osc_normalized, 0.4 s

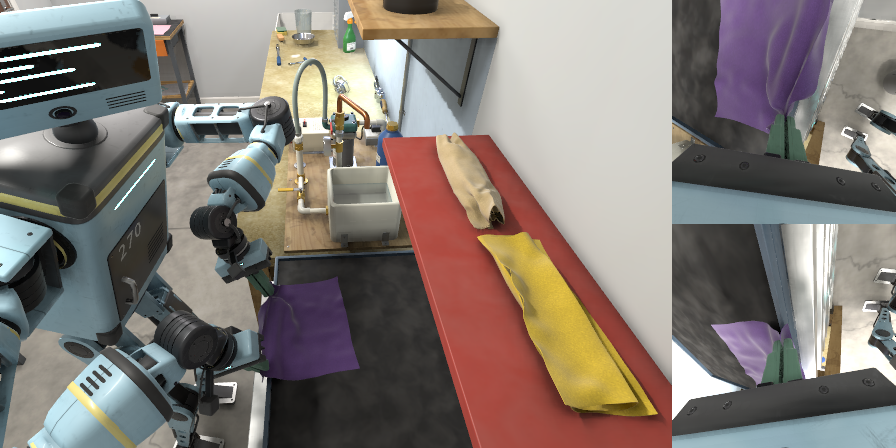R 414 -241 41, 37 30 -88, -89 -18 -43, 2. L 386 -61 44, 43 -6 -90, -89 -19 -42, 2. Base. Camera 590 -599 746, -6 74 -67, 100 9 0

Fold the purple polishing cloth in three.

[-0.005, 0.001, 0.005, 0.006, -0.002, -0.007, 0.45, 0.000, 0.000, 0.000, 0.006, 0.003, -0.004, 0.45, 0.000, 0.000, 0.000]
